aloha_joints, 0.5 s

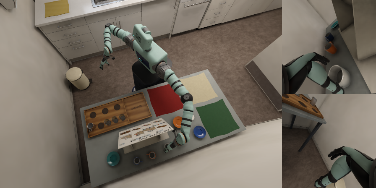R joints 19 88 -15 143 74 -83 89, 399 -292 912, 0 1 -100, 100 0 0, 72, tips 13 -3 105, 18 81 105, 3 82 106. L joints 23 97 -33 53 -60 57 120, 436 715 916, 0 0 -100, -100 -4 0, 80, tips 13 7 104, 18 -85 105, 3 -86 106. Torso joints 206. Base. Camera 611 598 2066, -24 -31 -92, -77 64 -2
[0.397, 1.697, -0.578, 0.918, -1.055, 0.990, 2.088, 0.99, 0.013, 0.007, 0.104, 0.018, -0.085, 0.105, 0.003, -0.086, 0.106, 0.334, 1.534, -0.259, 2.489, 1.294, -1.442, 1.562, 0.89, 0.013, -0.003, 0.105, 0.018, 0.081, 0.105, 0.003, 0.082, 0.106, 0.206, 0.000, 0.000, 0.000]

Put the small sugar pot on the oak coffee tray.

[0.391, 1.679, -0.579, 0.915, -1.051, 0.973, 2.084, 0.99, 0.013, 0.007, 0.105, 0.018, -0.086, 0.106, 0.003, -0.086, 0.106, 0.334, 1.534, -0.259, 2.489, 1.293, -1.442, 1.562, 0.89, 0.013, -0.003, 0.105, 0.018, 0.081, 0.105, 0.003, 0.082, 0.106, 0.206, 0.000, 0.000, 0.000]
